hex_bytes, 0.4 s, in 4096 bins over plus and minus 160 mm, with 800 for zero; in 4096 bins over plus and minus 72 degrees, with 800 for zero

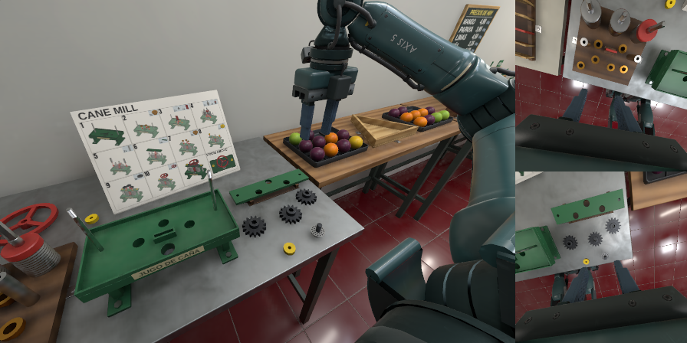R 124 184 395, 0 100 0, 89 0 46, 47. L -486 186 46, 1 100 -1, 87 0 50, 49. Base. Head -30 36. Camera 435, 0 60 80, 100 0 0

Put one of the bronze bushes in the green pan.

8008008008008008009288008008008008008008D984980C7C1800800
